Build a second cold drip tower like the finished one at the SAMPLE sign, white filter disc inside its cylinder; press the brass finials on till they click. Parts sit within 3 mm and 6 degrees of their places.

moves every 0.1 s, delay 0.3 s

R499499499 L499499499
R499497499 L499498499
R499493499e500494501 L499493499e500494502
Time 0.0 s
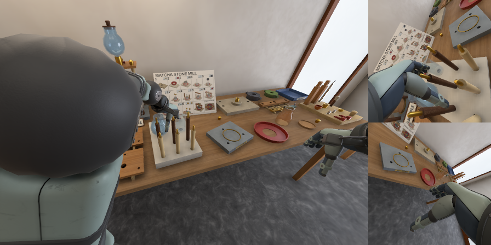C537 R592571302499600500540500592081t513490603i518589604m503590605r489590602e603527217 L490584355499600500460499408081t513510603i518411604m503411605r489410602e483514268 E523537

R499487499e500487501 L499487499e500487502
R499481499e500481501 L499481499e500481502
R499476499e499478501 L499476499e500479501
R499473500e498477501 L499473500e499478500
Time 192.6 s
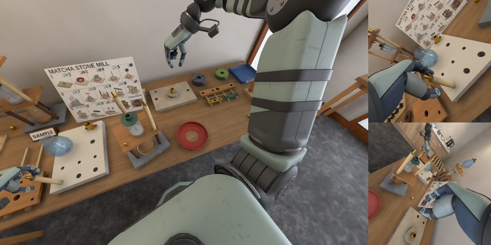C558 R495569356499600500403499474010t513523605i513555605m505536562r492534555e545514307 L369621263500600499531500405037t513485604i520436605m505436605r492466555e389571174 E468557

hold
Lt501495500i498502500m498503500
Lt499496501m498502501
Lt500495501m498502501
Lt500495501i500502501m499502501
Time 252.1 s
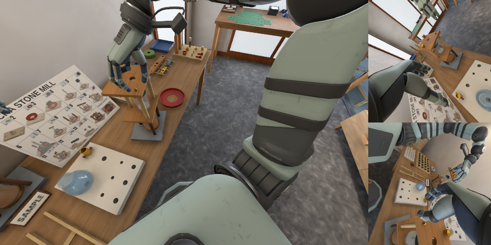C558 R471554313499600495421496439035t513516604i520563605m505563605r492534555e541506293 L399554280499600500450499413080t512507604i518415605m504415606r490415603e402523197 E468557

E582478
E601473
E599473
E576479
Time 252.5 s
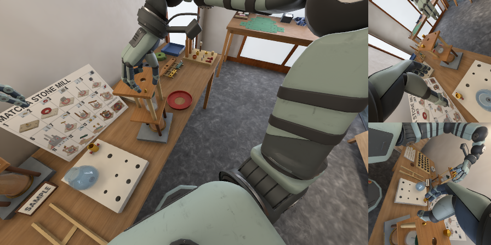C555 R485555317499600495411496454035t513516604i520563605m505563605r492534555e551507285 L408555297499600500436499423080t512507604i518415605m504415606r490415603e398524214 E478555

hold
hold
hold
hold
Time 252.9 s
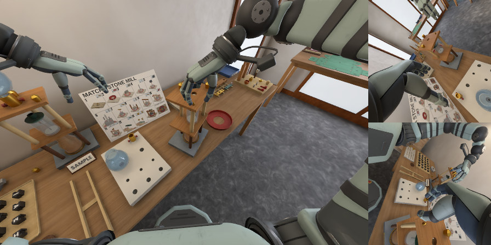C550 R515557317497600496401496486035t513516604i520563605m505563605r492534555e567508265 L436557323499600500414499449080t512507604i518415605m504415606r490415603e398526249 E498549

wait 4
Lt501501500i501499500m500499500r500505500
Lt501502499i501498499m500498499r500524496
Lt500503499i502497499m501496500r501548476
Lt500503499r502544460
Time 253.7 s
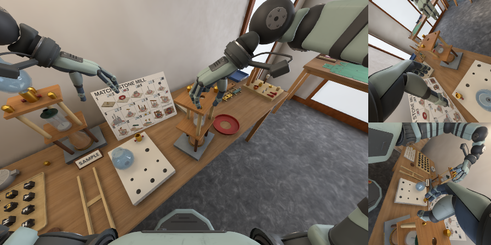C549 R519557316497600496401496490035t513516604i520563605m505563605r492534555e568509262 L440557326499600500412499452080t512507604i518415605m504415606r490415603e399526253 E500549

Li501496499r502526458
Lm501499500
hold
Lr500500497
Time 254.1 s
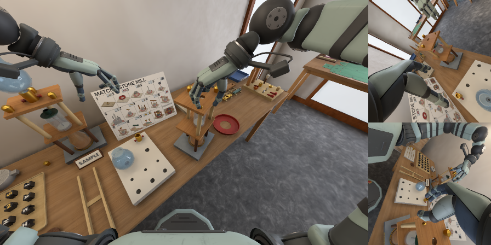C549 R519557316497600496401496490035t513516604i520563605m505563605r492534555e568509262 L440557326499600500412499452081t513509604i519414605m504411605r490460582e399526253 E500549

hold
Le499505508
Le497509514
Le497510515
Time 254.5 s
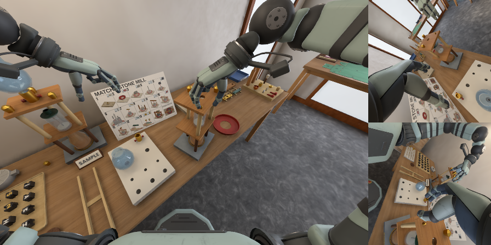C549 R519557316497600496401496490035t513516604i520563605m505563605r492534555e568509262 L440557326499600500412499452081t513511603i520411604m505411605r492466556e399526253 E500549

Le498509514
Le499510514
Le500508513
hold
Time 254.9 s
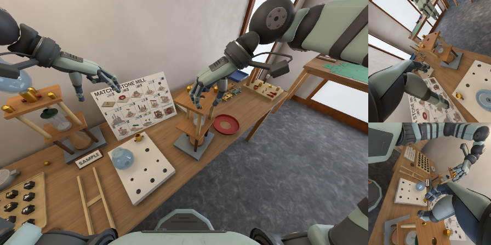C549 R519557316497600496401496490035t513516604i520563605m505563605r492534555e568509262 L440557326499600500412499452081t513511603i520411604m505411605r492466556e398530258 E500549

hold
hold
Re504501501 L501499498
Re513502499
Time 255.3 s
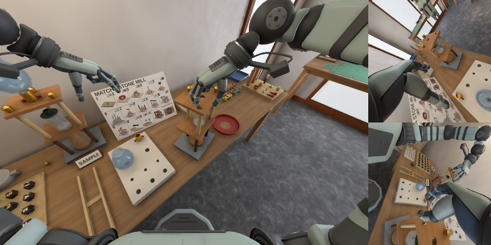C549 R519557316497600496401496490035t513516604i520563605m505563605r492534555e568509262 L440557326499600500412500452081t513511603i520411604m505411605r492466556e397532261 E500549

Re519504498
Re520505499
Re519505499
Re518506500
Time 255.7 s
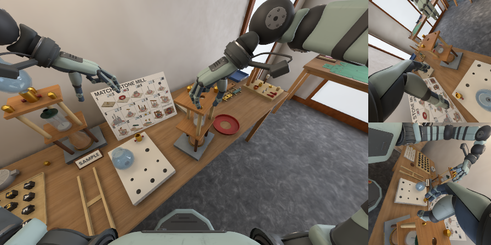C549 R519557316497600496401496490035t513516604i520563605m505563605r492534555e571509261 L440557326499600500412499452081t513511603i520411604m505411605r492466556e398532261 E500549

Re516506502
Re515507503
Re514507504
R501499498e513508505
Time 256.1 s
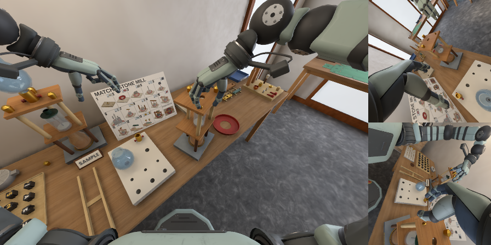C549 R519557316497600496401496490035t513516604i520563605m505563605r492534555e579511260 L440557326499600500412499452081t513511603i520411604m505411605r492466556e397532261 E500549

Re511508506
Re510509508
Re509509509
Re507509510
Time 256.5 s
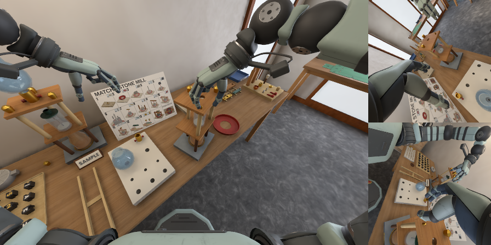C549 R519557316497600496401496490035t513516604i520563605m505563605r492534555e585514261 L440557326499600500412499452081t513511603i520411604m505411605r492466556e397532261 E500549

Re506509511
Re504510512
Re503510513
R500499499500500500500e502510514
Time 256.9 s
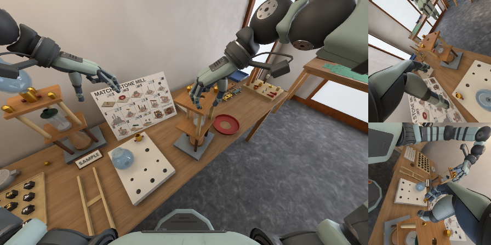C549 R519557316497600496401496490035t513516604i520563605m505563605r492534555e590519266 L440557326499600500412499452081t513511603i520411604m505411605r492466556e397532261 E500549

R501499499e501509514 L500500499t500494501i500503501m500501500
R504500498500503500500e503507507 L495505498501499499500t500491501i500507501m500505500
R507500496500506500500e507504499 L489511496503497498500t500488501i500510501m500508500e485513489
R509499494500510499500 L480518491505496497500t500488500i500511500m500510500e474522477
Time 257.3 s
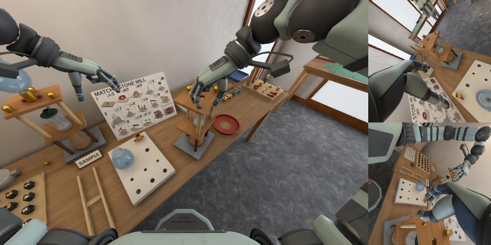C549 R519557316497600496401496490035t513516604i520563605m505563605r492534555e591523271 L440557326499600500412499452081t513511603i520411604m505411605r492466556e397532261 E500549

R512498493501513499500 L472525486507494495500t500489500i500510500m500511500e468533471
R513499493501516499500 L467530482508493493500t500489500i500510500m500511500e465549469
R513499495500518500500 L464533478508492493500t500493500i500511500m500511500e468561469
R512499496500519500500 L464534476508491493500t500494500i500504500m500510500
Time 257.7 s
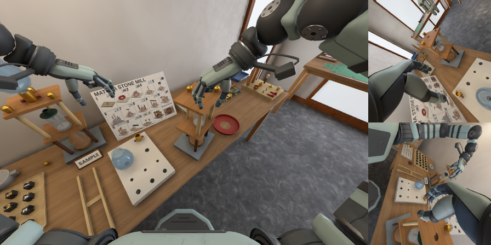C549 R521557315497600496400497498035t513516604i520563605m505563605r492534555e594524269 L435562324501600504414503449066t513499604i520421606m505418605r492466556e391538256 E500549

R513500495500519499500 L464534475507490493500i500504500m500505500
R513500495500519499500 L464532474507490492500t500497500
R513499495501519499500 L463532473506490492500t501483497i500510499m500507498r500500498e499556464
R513499495501519499500 L462532473505490493500t500499500i500502500m500502500r500500499e504542458
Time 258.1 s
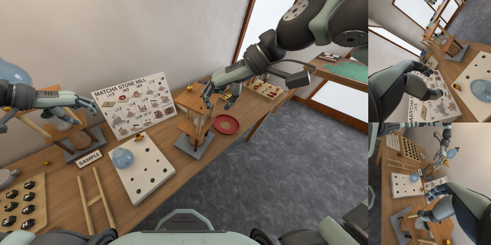C549 R527557313497600497403497524035t513516604i520563605m505563605r492534555e601526264 L420575317511598517422519441044t513488604i520433605m505431606r492466556e378562242 E500549

R513499494500519499500 L462531473504490493500e509531453
R513500495500519500500e506503495 L461529474503489493500r500500501e512523455
R513500495501519500500e505504497 L460529475502488493500e513512457
R513500496500518499500e503500494 L460529477500488494500e513502459
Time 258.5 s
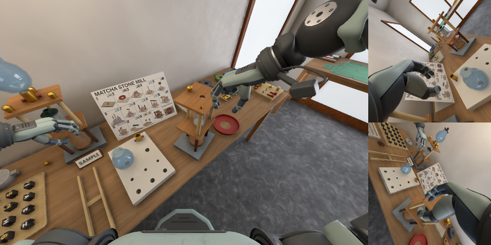C549 R532557312497600499414498550035t513516604i520563605m505563605r492534555e605526259 L404589306518594528434533432028t513478603i520439605m505437605r492466555e377586226 E500549

R514499495500519499500e501497491 L459528478499488494500e512494464
R514499494501518499500 L457527480498487494500e510492475
R514499494501517499500 L457528483497486495500e506496486
R513499495500516499500 L457528487495485495500e502499496
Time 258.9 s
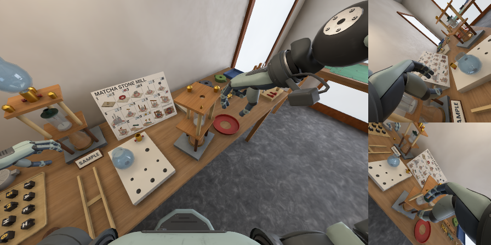C549 R537557310498600499431499572035t513516604i520563605m505563605r492534555e607527256 L387602296523591535451542424037t513485604i520436606m505436605r492466555e382593207 E500549

R512499496500513500500 L456527492494484495500
R510499497500509500500 L458526499493483496500
R508499497500506500500 L461525504492483498500
R505500498 L465523511491483499500
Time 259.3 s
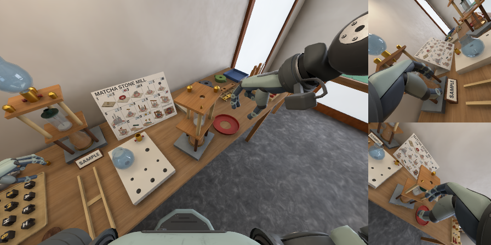C549 R542556309499600500452499588035t513516604i520563605m505563605r492534555e607526252 L368614289524590536471541414037t513485604i520436606m505436605r492466555e385590201 E500549

L469521516490483499500
L472519522490483500500
L475518526490484501500
L477518530490484502500
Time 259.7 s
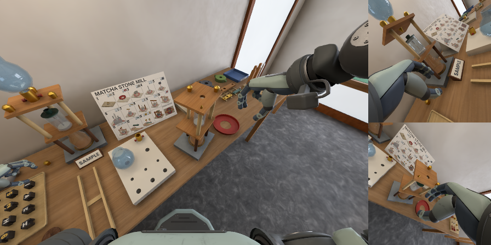C549 R545556308499600500461499592035t513516604i520563605m505563605r492534555e608525250 L350625291520593530495532405037t513485604i520436606m505436605r492466555e382589206 E500549

L479518533489485503500
L479519532489486505500
R502500499 L479519529489486506500
L479518522491488506500
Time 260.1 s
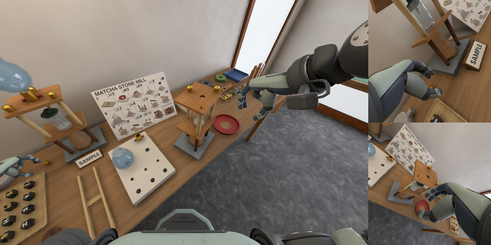C549 R545556308499600500461499592035t513516604i520563605m505563605r492534555e608525250 L338634301514597520519517403037t513485604i520436606m505436605r492466555e378586217 E500549

L479515514493491505500
L483512506494495504500
L488508501496497503500
L494504499498498502500
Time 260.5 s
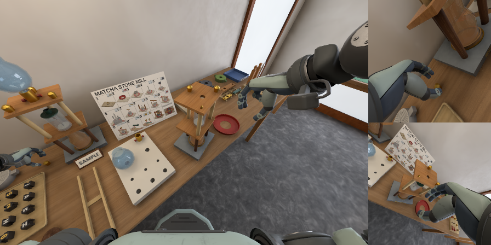C549 R545556307499600500461499592035t513516604i520563605m505563605r492534555e608525250 L328643313504600506537504407037t513485604i520436606m505435605r492466555e376580235 E500549

hold
hold
hold
hold
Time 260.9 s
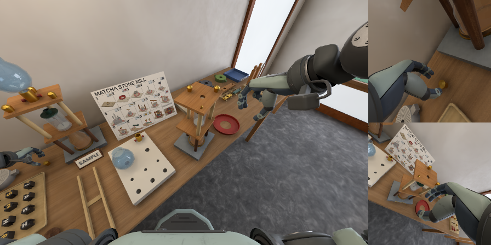C549 R545556307499600500461499592035t513516604i520563605m505563605r492534555e608525250 L322647315500600500542500409037t513485604i520436606m505435605r492466555e377577243 E500549

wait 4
L501497499
hold
hold
hold
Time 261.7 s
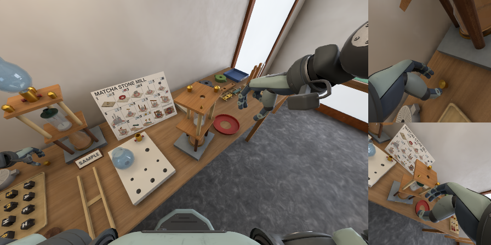C549 R545556307499600500461499592035t513516604i520563605m505563605r492534555e608525250 L322647315499600500543500409037t513485604i520436606m505435605r492466555e377577244 E500549

L501505499
L501512499
L501515499
L501515499
L500512498
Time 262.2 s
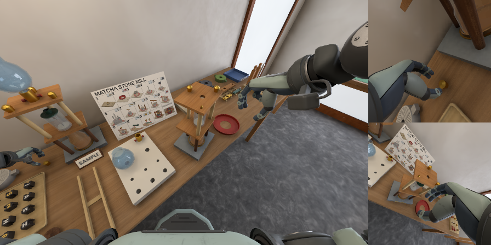C549 R545556307499600500461499592035t513516604i520563605m505563605r492534555e608525250 L322649315499600500543500410037t513485604i520436606m505435605r492466555e377578244 E500549

L500508499
L501504499
hold
hold
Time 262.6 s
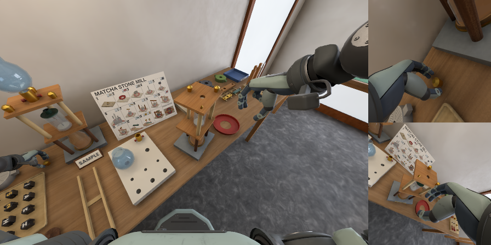C549 R545556307499600500461499592035t513516604i520563605m505563605r492534555e608525250 L322655315500600500543500409037t513485604i520436606m505435605r492466555e377578246 E500549

hold
Lt500496500i500504500m500504500
Lt500495500i500505500m500505500
Lt500495500i500506500m500506500
Lt500496500i500506500m500506500
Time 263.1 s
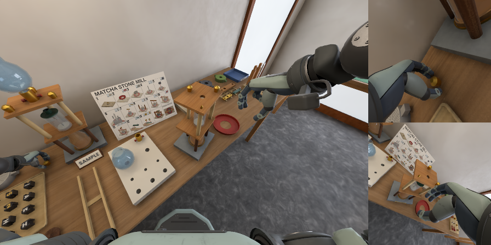C549 R545556307499600500461499592035t513516604i520563605m505563605r492534555e608525250 L322656315500600500542500409037t513485604i520436606m505435605r492466555e377579246 E500549

Lt500496500i500506500m500506500
Lt500496500i500506500m500506500
Lt500496500i500506500m500506500
Lt500496500i500501500m500506500
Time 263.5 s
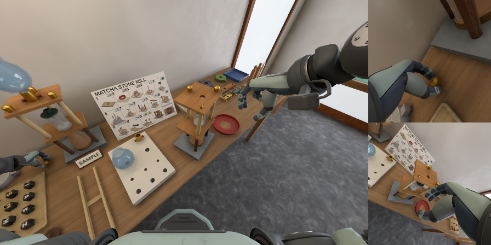C549 R545556307499600500461499592035t513516604i520563605m505563605r492534555e608525250 L322656315500600500542500409026t513480604i520442606m505442606r492466555e377579246 E500549

Lt500501500m500506500
Lt500497499i500504499m500502499
Lt500492498i499507498m500502498r500500499
Li500505499r500500497
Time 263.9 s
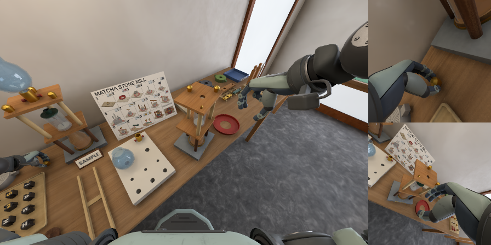C549 R545556307499600500461499592035t513516604i520563605m505563605r492534555e608525250 L322656315500600500542500409018t513478605i520446606m505449606r492466555e377579246 E500549

Lt501490498m500502499
Li499505499m500503499
Lm500504498r500500498
Li499506498r500500498
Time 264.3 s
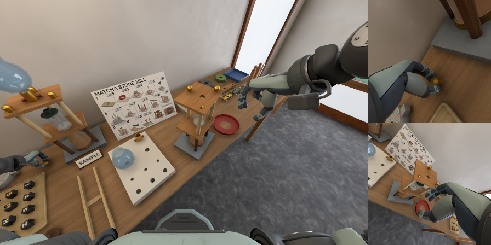C549 R545556307499600500461499592035t513516604i520563605m505563605r492534555e608525250 L322656315500600500543500409017t512478604i520448606m505449605r492466554e377579246 E500549

Lt502491498r500500498
L501495499500501500500t502490498r500500498
L501487499r500500498
L502476497502501499500r500500498
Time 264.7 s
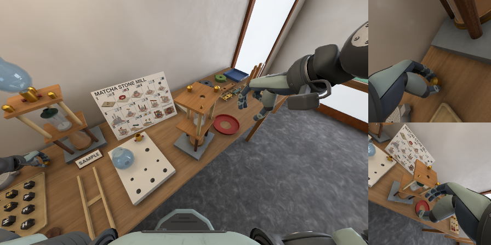C549 R545556307499600500461499592035t513516604i520563605m505563605r492534555e608525250 L322656315500600500543500409017t512478604i520448606m505449605r492466552e377579246 E500549

L505465494505503497500t502489497r500499498
L510457488507506495500t502488497i498507498
L516454481509509495500m499504499
L522456476509510495500r500499499
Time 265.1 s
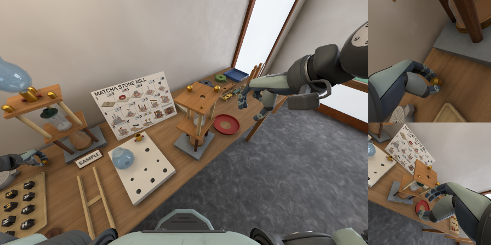C549 R545556307499600500461499592035t513516604i520563605m505563605r492534555e608525250 L323651314500600501541500409016t513478605i521448606m506449605r492466549e377578244 E500549

L527459474509510495500
L532461474509511496500
L535464474508511497500
L538467476508511498500e507508468
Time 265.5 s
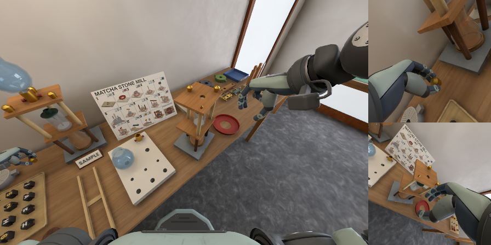C549 R545556307499600500461499592035t513516604i520563605m505563605r492534555e608525250 L328633308507599512531509406016t513477605i520448606m505449605r492465548e376582230 E500549

L541469479508511498500e509501465
L545470482507511498500e511497465
L547472486507511499500e511496468
L549473490507511499500e512498472
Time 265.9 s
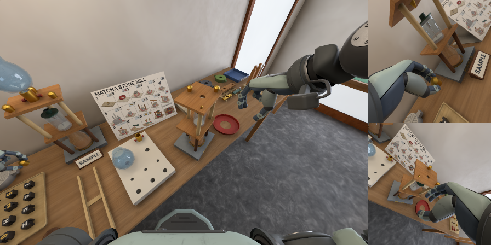C549 R545556308499600500461499592035t513516604i520563605m505563605r492534555e608525250 L343618298514596523517520404016t513477605i520448606m505450605r492464547e379588216 E500549

L550475493506511500500e511497476
L551476496506510500500e508501483
L551477499505510501500
L551478502505510501500
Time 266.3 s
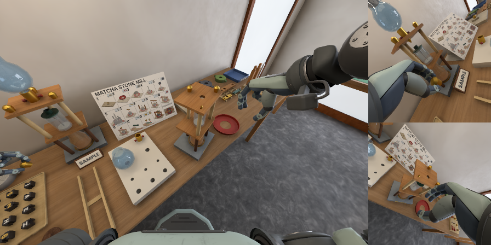C549 R545556308499600500461499592035t513516604i520563605m505563605r492534555e608526250 L365605292520593531500532405016t513477605i520448606m505450605r492464547e385587200 E500549

L551479504505509501500
L551479505504509502500
L551479507503509503500
L551480509503509503500
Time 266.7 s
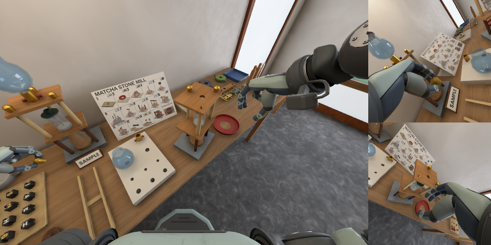C549 R545556308499600500461499592035t513516604i520563605m505563605r492534555e608525250 L384597292522591534487537408016t513477605i520448606m505450605r492464547e386589197 E500549

L551480510502508503500t500488497r500499500
L551481511501508503500
L551481513501508503500
L551481514500507503500
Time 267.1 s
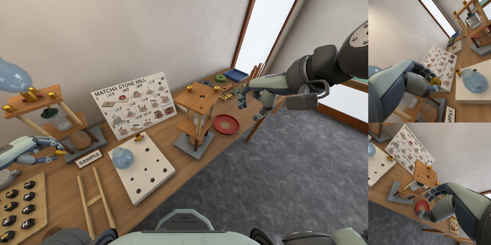C549 R545556308499600500461499592035t513516604i520563605m505563605r492534555e608525250 L405588295523590536474541413016t513477605i520448606m505450605r492464547e384590202 E500549

L550482514500507504500
L550482514499507505500
L550482514499507505500
L551483515498507504500
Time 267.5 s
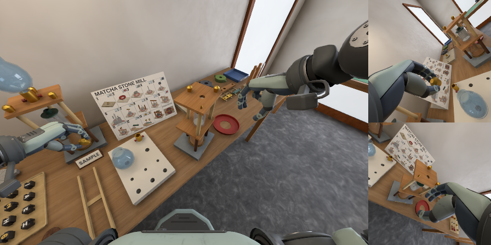C549 R545556308499600500461499592035t513516604i520563605m505563605r492534555e608525250 L430579302522592533461540417016t512477604i520448606m505449605r492464547e377579223 E500549

L551483516498508504500
L551483516497508505500e523456555
L552483516497507505500e530452547
L552484516497507505500t503488497i499508497m501504498e535453538
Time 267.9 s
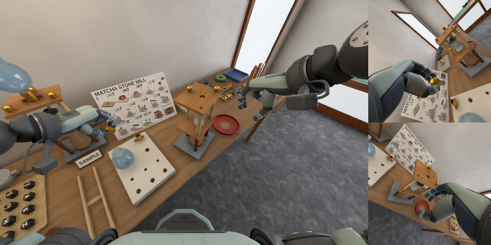C549 R545556308499600500461499592035t513516604i520563605m505563605r492534555e608525250 L449573307520594529451535420016t512477604i520448606m505449605r492463547e377566243 E500549

L551485516496507506500e540457535
L550487517495507506500e544463533
L551487517495507505500e548469532
L552489518495507505500
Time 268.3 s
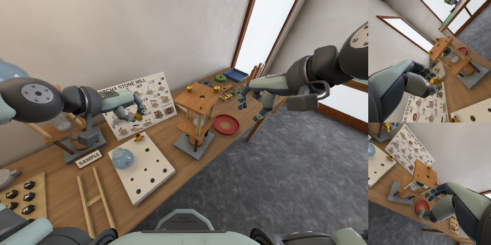C549 R545557307499600500461499592035t513516604i520563605m505563605r492534555e608526250 L473566315515597521439526425016t512477604i520448606m505450605r492463547e393542267 E500549

L552490517495508505500
L551493517495508505500
L549496516494508505500
L544501514494508505500
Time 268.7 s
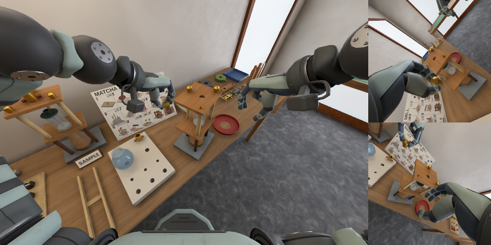C549 R545556307499600500461499592035t513516604i520563605m505563605r492534555e607525250 L495561323508599512430514430016t513477605i520448605m506450605r492463547e415530280 E500549

L535507511495508504500
L522511507497506502500
L508513503499503501500e510509510
L500510499500501500500
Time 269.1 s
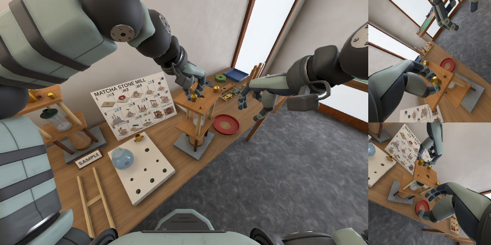C549 R545556307499600500461499592035t513516604i520563605m505563605r492534555e607525249 L514561330501600502421502439016t513477605i520448605m506450605r492463547e437525285 E500549

L498504498
hold
hold
hold
